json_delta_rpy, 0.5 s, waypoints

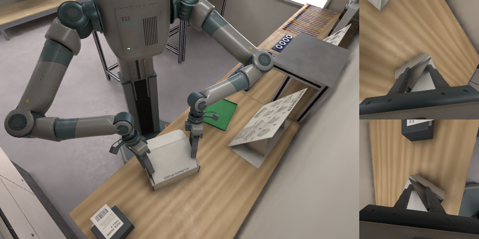R 565 -148 116, 38 16 -91, -86 -32 -41, 47. L 560 77 112, 34 -16 -93, 87 -31 37, 62. Base. Camera 943 -199 954, -54 28 -79, 40 91 4

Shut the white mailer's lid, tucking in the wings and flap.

{"right": {"position": {"x": -10.0, "y": -18.2, "z": 73.5}, "rotation": {"roll": 0.4, "pitch": 0.0, "yaw": -0.4}, "grip": 0.40}, "left": {"position": {"x": -9.0, "y": -5.5, "z": -12.0}, "rotation": {"roll": 0.2, "pitch": -1.7, "yaw": 0.5}, "grip": 0.62}, "base": {"forward": 0.1, "left": 0.1, "turn_left": 0.0}}
